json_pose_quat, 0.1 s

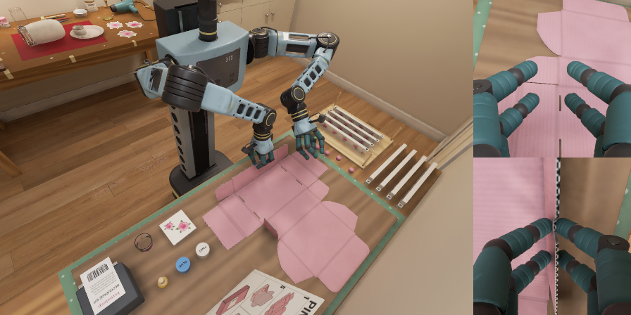R 402 -15 70, 16 -1 -99, -99 1 -16, 0, tips 19 -7 132, 19 10 131, -19 10 131, -19 -9 131. L 530 121 151, 77 -12 -62, 0 -98 18, 26, tips 19 21 131, 19 -21 131, -19 -21 131, -19 21 131. Base. Camera 741 -487 782, -45 45 -77, 65 76 6
{"right": {"position": [0.402, -0.015, 0.070], "rotation": [0.053, -0.700, 0.710, -0.058], "gripper": 0.000, "thumb": [0.019, -0.007, 0.132], "index": [0.019, 0.010, 0.131], "middle": [-0.019, 0.010, 0.131], "ring": [-0.019, -0.009, 0.131]}, "left": {"position": [0.530, 0.121, 0.151], "rotation": [0.082, 0.900, 0.038, 0.427], "gripper": 0.026, "thumb": [0.019, 0.021, 0.131], "index": [0.019, -0.021, 0.131], "middle": [-0.019, -0.021, 0.131], "ring": [-0.019, 0.021, 0.131]}, "base": [0.000, 0.000, 0.000]}

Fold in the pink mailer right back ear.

{"right": {"position": [0.392, -0.027, 0.071], "rotation": [0.053, -0.732, 0.677, -0.049], "thumb": [0.019, -0.002, 0.129], "index": [0.019, 0.005, 0.129], "middle": [-0.019, 0.005, 0.129], "ring": [-0.019, -0.003, 0.129]}, "left": {"gripper": 0.027, "thumb": [0.019, 0.022, 0.131], "index": [0.019, -0.022, 0.131]}}
